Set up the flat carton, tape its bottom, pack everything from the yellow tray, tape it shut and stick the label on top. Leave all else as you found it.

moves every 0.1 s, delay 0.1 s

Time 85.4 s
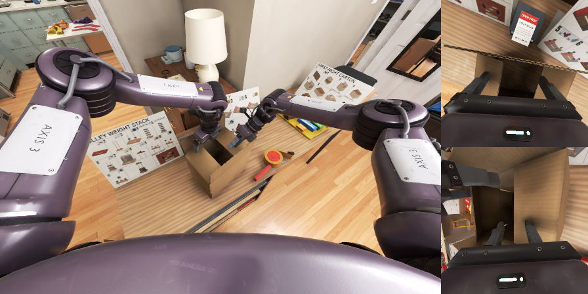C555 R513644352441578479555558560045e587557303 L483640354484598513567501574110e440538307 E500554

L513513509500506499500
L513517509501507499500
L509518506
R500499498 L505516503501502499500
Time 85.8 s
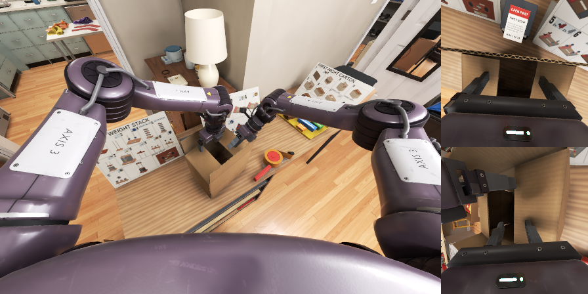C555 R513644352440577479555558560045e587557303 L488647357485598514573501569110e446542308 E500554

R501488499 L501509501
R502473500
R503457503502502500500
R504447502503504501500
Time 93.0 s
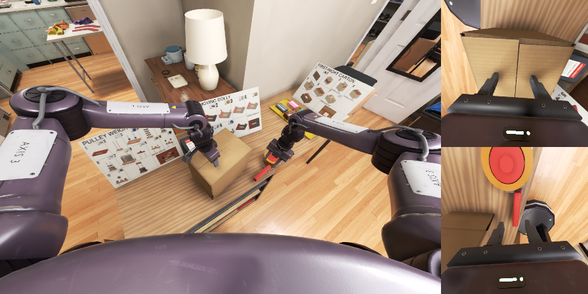C555 R565677347479597486570505429045e597570295 L489648336512599510433500574069e417551304 E500554

R501519499
R499505499
hold
hold
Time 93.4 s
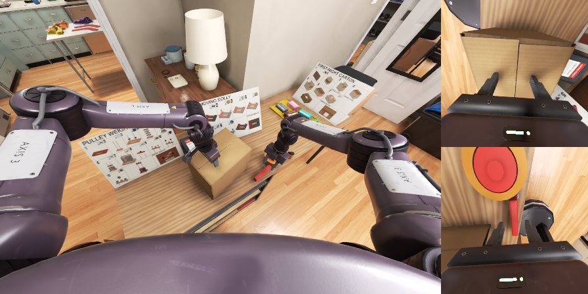C555 R566682347482597484568500426045e592573297 L489648336512599510433500574069e417551304 E500554

hold
hold
R498499499
hold
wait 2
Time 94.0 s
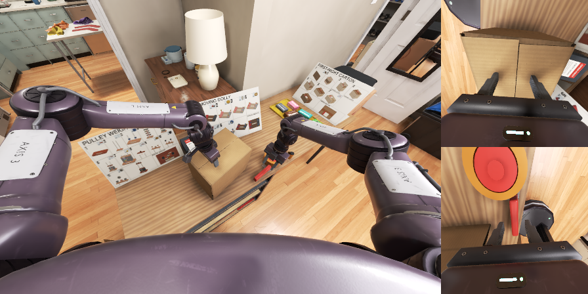C555 R565682347482597484568500426045e592573297 L489648336512599510433500574069e417551304 E500554

R500510498500502500500
R500522498500503500500
R499533498500502500500
R499537499500502499500
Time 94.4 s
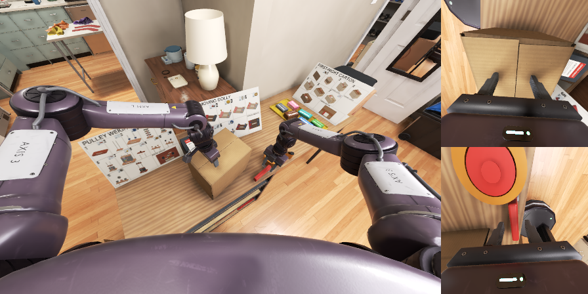C555 R566691347481597484565500424045e586579298 L489648336512599510433500574069e417551304 E500554

R499533499
R499523499e463521501
R499511499e478511500
hold
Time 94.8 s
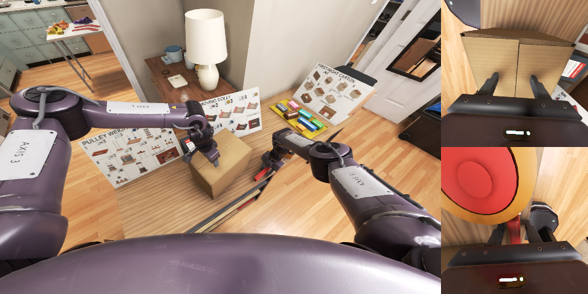C555 R566702347482597484565500424045e573587298 L489648336512599510433500574069e417551304 E500554

hold
hold
hold
hold
R499498496
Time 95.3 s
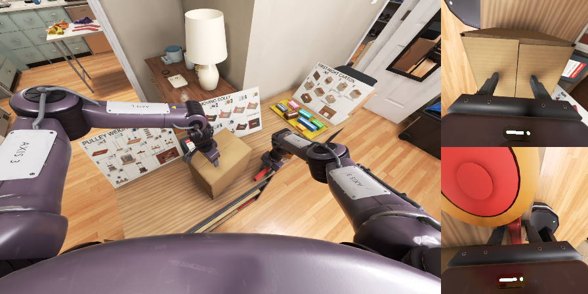C555 R566702348482597484565500424045e573587298 L489648336512599510433500574069e417551304 E500554

R500497495
hold
hold
hold
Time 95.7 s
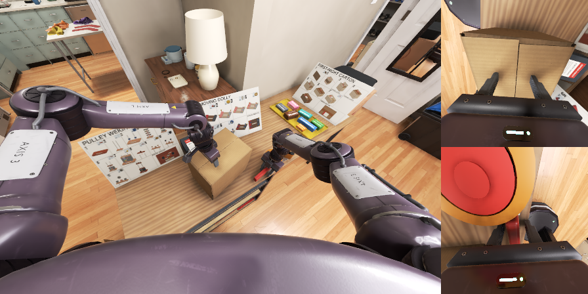C555 R566702347482597484565500424045e575586298 L489648336512599510433500574069e417551304 E500554

R499498498500500500460
R499498498500500500460
R499498497500500500460
hold
hold
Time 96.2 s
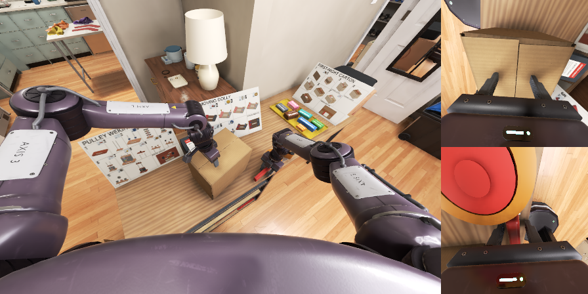C555 R566702347482597484565500424032e575586298 L489648336512599510433500574069e417551304 E500554

R499499498500500500468
hold
hold
hold
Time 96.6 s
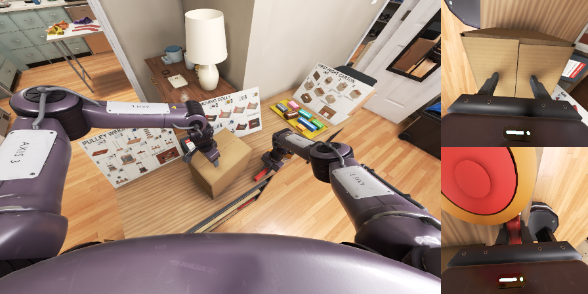C555 R566702347482597484565500424022e575586298 L489648336512599510433500574069e417551304 E500554

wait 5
R500493497
R500478497500501501500
R500461500502505504500
R500447502505512510500e563478477
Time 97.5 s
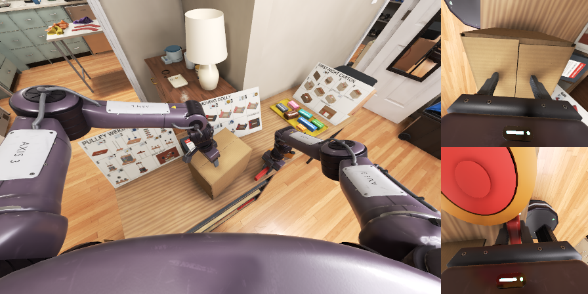C555 R565693346478596485562502422022e587580296 L489648336512599510433500574069e417551303 E500554

R501440505508519516500
R503437510509523519500
R502438514508525521500
R501440520508526521500
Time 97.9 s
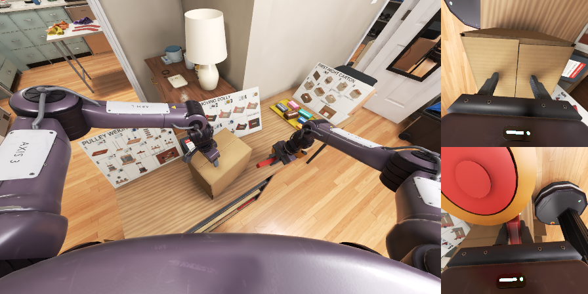C555 R566668350451587507530524408022e612574279 L489648336512599510433500574069e416551304 E500554

R500443525508526522500
R498447529507524523500
R496450532507523524500
R492453535507522525500
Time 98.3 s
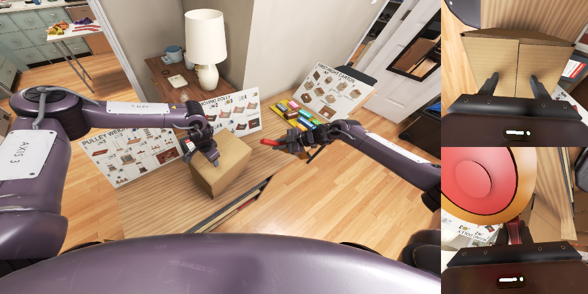C555 R565645363432564536483535408022e621573266 L489648336512599510433500574069e416551304 E500554

R489457536507520526500
R484460536506518527500e494518498
R481462536506516529500e488524503
R476463535506513530500
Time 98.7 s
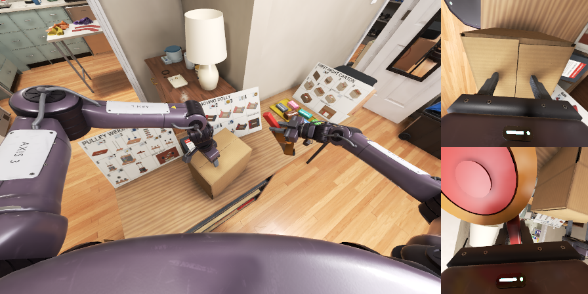C555 R559627379425529560446526420022e619581263 L489648336512599510433500574069e416551304 E500554

R470465533506511531500
R462467528506509532500
R457471521505506531500
R458479506504504524500
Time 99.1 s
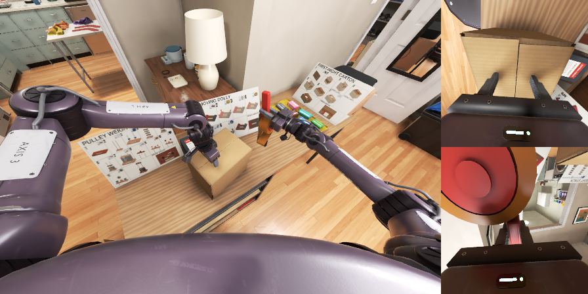C555 R544613392430488570429500429022e605598268 L489648336512599510433500574069e417551304 E500554

R464487493503503516500 L498504499
R479493491502501508500
R493496495
hold
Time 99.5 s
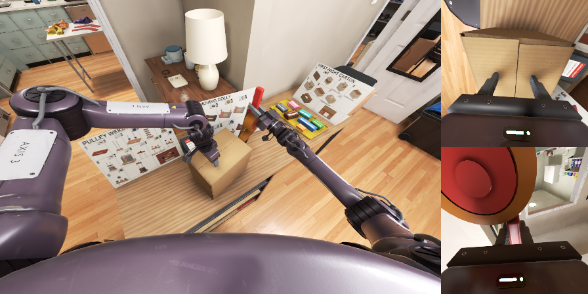C555 R535610390434476571428491431022e599604266 L489648336512599510433500574069e417551304 E500554

hold
R498498500500500500500
hold
R497499498
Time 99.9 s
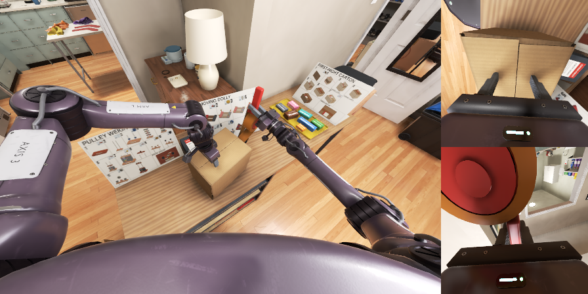C555 R535610390434476571429491431022e599604266 L489648336512599510433500574069e417551304 E500554

R496499495
R493500492
R490500490
R488501489
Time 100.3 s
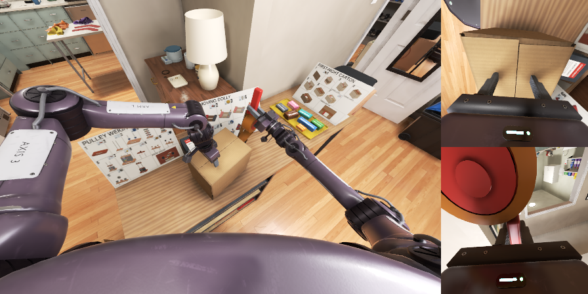C555 R532611387434476571428491431022e599605264 L489648336512599510433500574069e417551304 E500554

R488499488
R490494490
R491488492499499501500
R492483494499499502500
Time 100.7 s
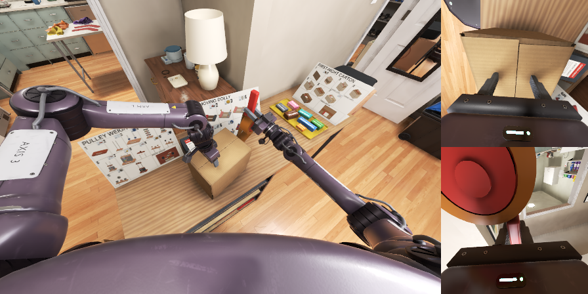C555 R529609384434476571427495431022e600605262 L489648336511599510433500574069e417551304 E500554

R492482494499499502500
R493482494
R493481495498498503500e504495503
R491482493499498502500
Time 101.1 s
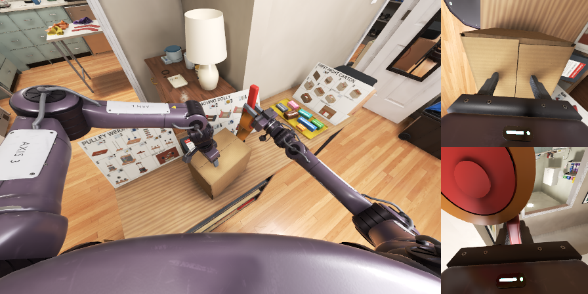C555 R528602383434476571427498431022e602603262 L489648336511599510433500574069e417551304 E500554

R489484491500499500500
R487486489501499499500
R485488487502499499500
R485491486502499498500
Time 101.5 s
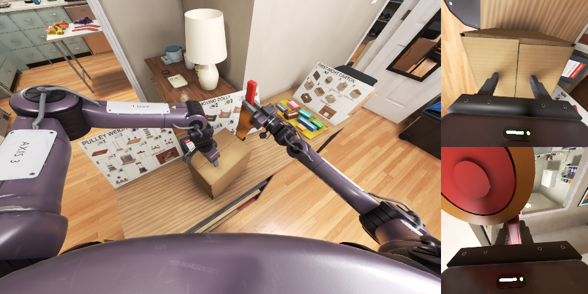C555 R524596379432475569427505431022e605601261 L489648336511599510433500574069e417551304 E500554

R485495486502499497500
R481497483503499497500
R475500478504499496500
R472502475503499495500
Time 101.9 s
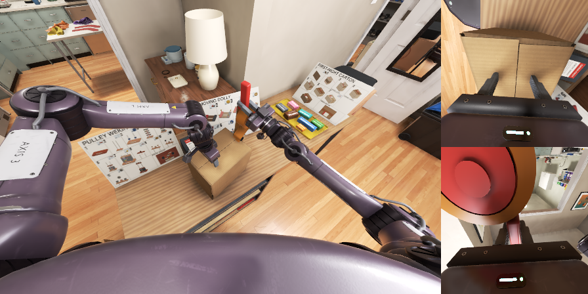C555 R517594372431475567428515432022e605602260 L489648336512599510433500574069e417551304 E500554

R472503474504499494500
R473503474505500494500
R473504474505500495500
R475504476504499496500
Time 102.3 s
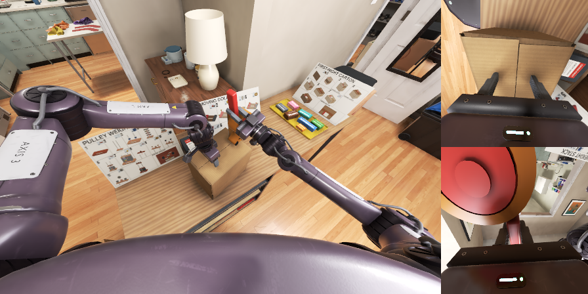C554 R505594362428476566430526433022e605603258 L489648336512599511433500574069e417551304 E500554

R479504481503499497500
R486503487502500498500
R494503494500500499500
hold
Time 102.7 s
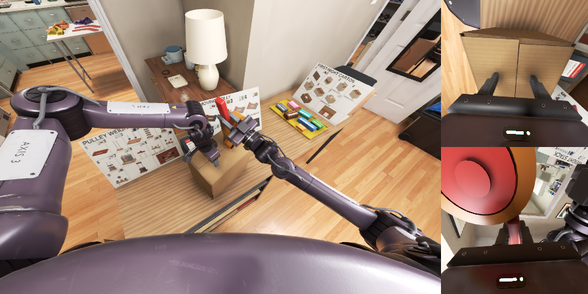C554 R500594356427476564432531434022e604604257 L489648337512599511433500574069e417551304 E500554

hold
L495494502500500500540
L490486508500500500540
L480486519500500500540
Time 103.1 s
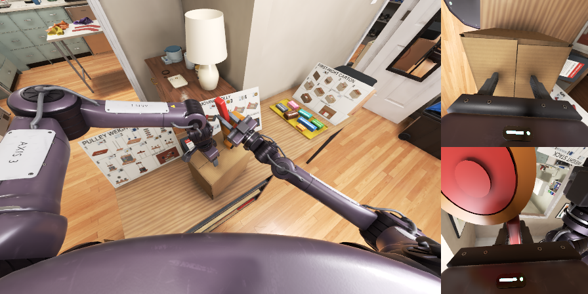C555 R500594356427476564432531434022e604604257 L487645338512599511433500574070e416549303 E500554

R498503497 L471494527500499500500
R488504489502500497500 L467499531500498500500
R478506479505500494500 L468500532
R473507474506500494500 L468502532500499500500
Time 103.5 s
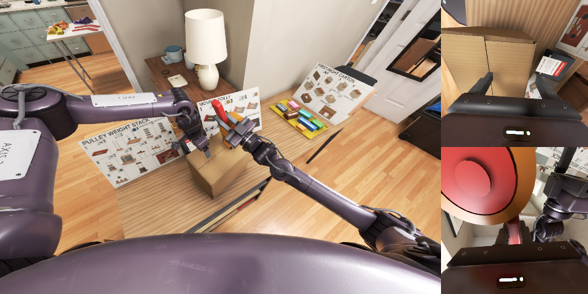C555 R495595351426477563433538436022e603605256 L474644351511599510432500573108e411548301 E500554

R471507472506499493500 L470504529500498500500
R468509469506500492500e490507501 L479511519e504504502
R466510466507500492500 L489517510e507506504
R465512465508499492500 L496512503
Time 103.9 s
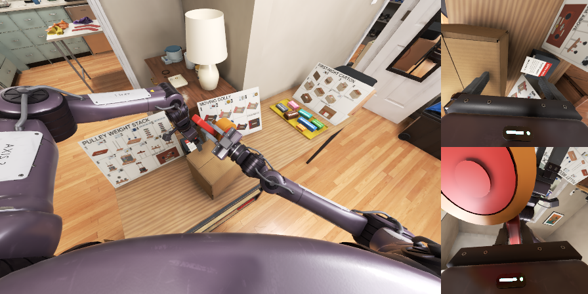C555 R482598339424479561439553442022e600608256 L465649361512599510430501572110e412550301 E500554

R465513465508499491500
R465515467508500491500
R465515467508500491500
R465516467507500492500
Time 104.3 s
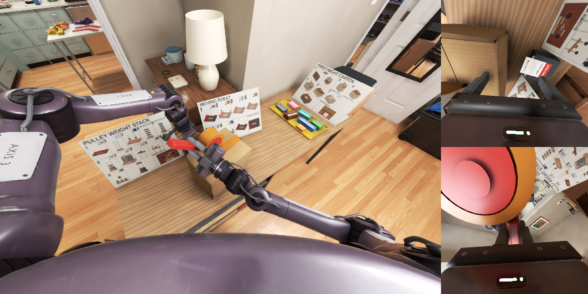C554 R466604324420482558449571451022e592614256 L464649361513599509431502572110e412551302 E500554

R466516467507500492500
R467518468508499491500
R468519469508499491500
R472518472507500492500
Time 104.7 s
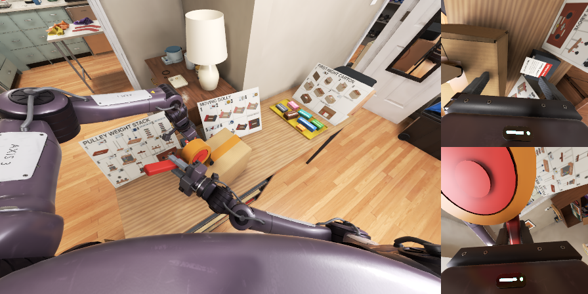C554 R452612310418487555461584463022e582619254 L464649362513599509431503572110e412551302 E500554

R476517476506500493500
R478516479506500494500
R480515480505500495500e482506499
R481516480505500495500
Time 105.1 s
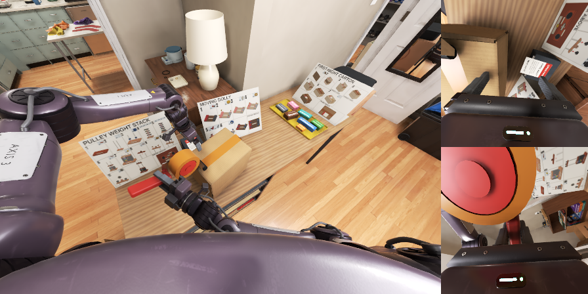C554 R442619300417490554472593474022e574622252 L464649362513599509431503572110e413551302 E500554

R482517481505500494500
R485515484504500495500
R488512487503500497500
R493510493502500498500
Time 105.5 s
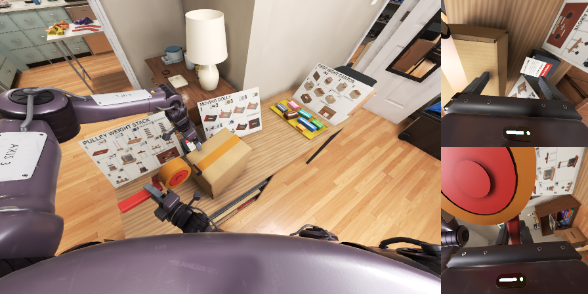C554 R435626293416493554480596481022e568623250 L465649362513599509431503572110e413550302 E500554

R497509496503499498500
R501512500503500497500
R503514502503500497500
R503508501
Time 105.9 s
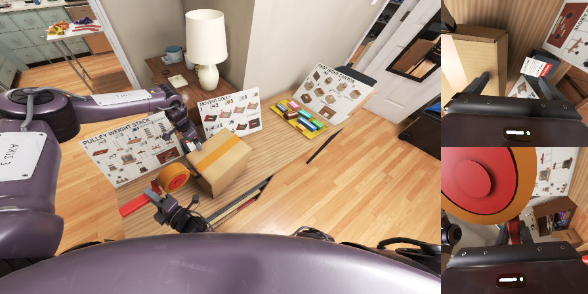C554 R434632292415494553483597483022e567624250 L465649362513599509430503572110e413550302 E500554

R503502502
hold
R503499502
R503500502
R503505502502501498500
R502511501
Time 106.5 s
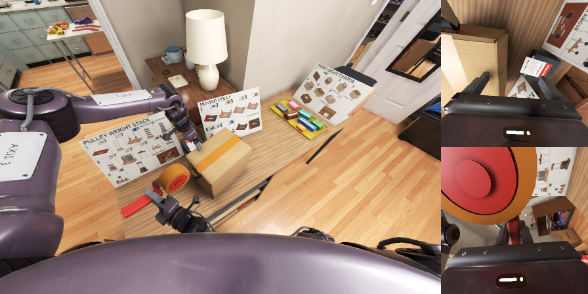C554 R434633293415494553483597483022e567624250 L465649362513599509430503572110e413550302 E500554

R502514501
R503513502
R503513502501500500500
R504511503499500501500
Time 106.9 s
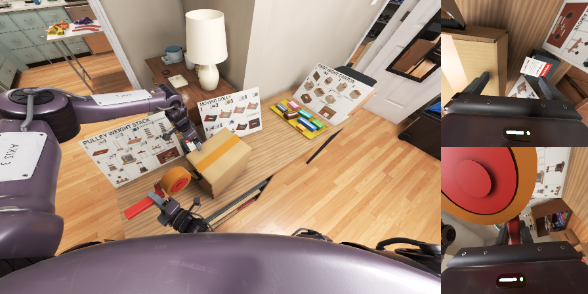C554 R434639292415494553483597484022e565624248 L465649362513599509430503572110e413550302 E500554

R507496506496500505500
R509481508492500509500
R511475509490500510500
R511474509490500511500
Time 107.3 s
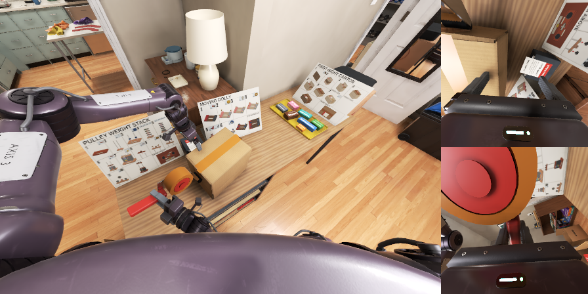C554 R437636295416491554473592473022e568624247 L465649362513599509430503572110e413550302 E500554

R510476509490500511500
R509477507490500511500
R509479507490501512500
R508482506490501512500
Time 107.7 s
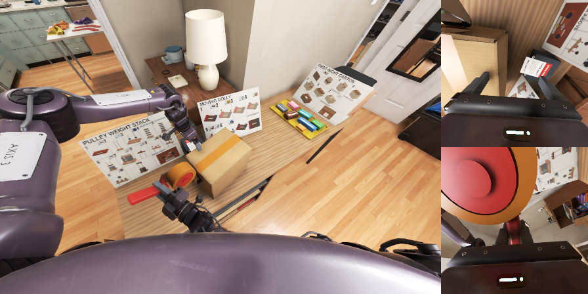C554 R440627299418486556457580458022e571624245 L465649362513599509430503572110e413550302 E500554

R505483503490500511500
R501484500490500511500
R496487495490500512500
R492489492490500511500e487503490
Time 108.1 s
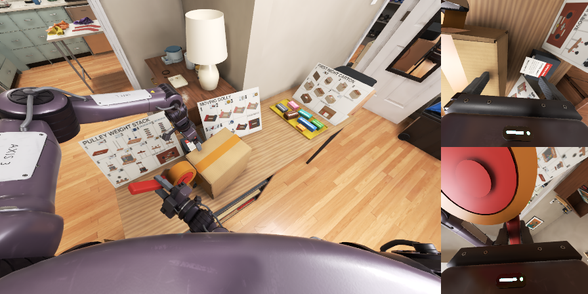C554 R441620300422481559444562445022e569625240 L464649362513599509430503572110e412550302 E500554

R491493491492500509500e487502492
R493495492494500506500e489502493
R496497495497500503500e494501496
Re498500500
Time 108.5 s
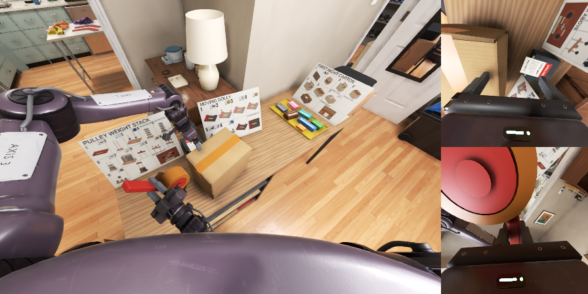C554 R438617297424479562437547439022e564625237 L465649362513599509430503572110e413550302 E500554

R501499499
hold
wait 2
R502499500
R502500501
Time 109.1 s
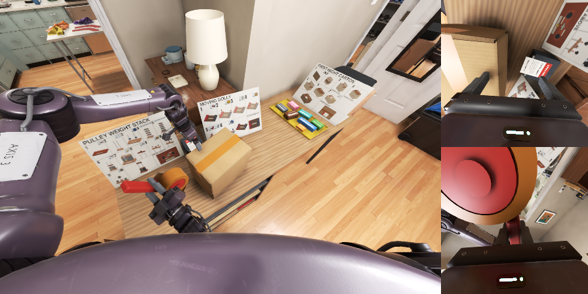C554 R438618296424479562437547439022e564625237 L465649362513599509430503572110e413550302 E500554

hold
hold
R502482500502500500500
R506465502506500500500
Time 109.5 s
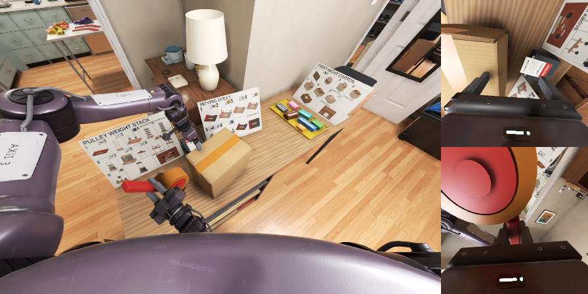C554 R438615297424478561437547439022e565625237 L465649362513599509430503572110e413550302 E500554

R518455510514499499500
R533455518521499498500
R545465523524500497500
R553478525523501496500
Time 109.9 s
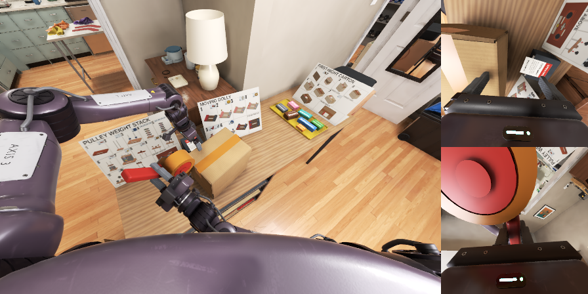C554 R451598304423465553439564454022e578622247 L465649362513599509430503572110e413550302 E500554

R557490526518502494500e552475519
R558498525514503492500e552471512
R558506523510503489500e551467504
R558513523505503486500e548463498
